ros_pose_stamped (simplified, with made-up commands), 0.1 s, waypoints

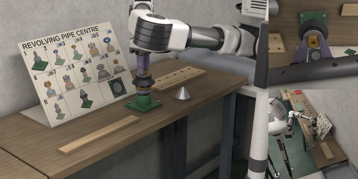R 624 85 1001, 1 0 -100, -23 97 0, 27. Base. Camera -402 1193 1524, 65 -67 -37, -72 -69 -2
pose: {position: {x: 0.6236, y: 0.0850, z: 1.0007}, orientation: {x: -0.114, y: 0.994, z: 0.000, w: 0.003}}
gripper: {position: 0.0273}
base: {forward: 0.0000, left: 0.0000, turn_left: 0.000}

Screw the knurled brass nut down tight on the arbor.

pose: {position: {x: 0.6236, y: 0.0846, z: 1.0005}, orientation: {x: 0.222, y: 0.975, z: 0.000, w: 0.005}}
gripper: {position: 0.0227}
base: {forward: 0.0000, left: -0.0003, turn_left: 0.000}
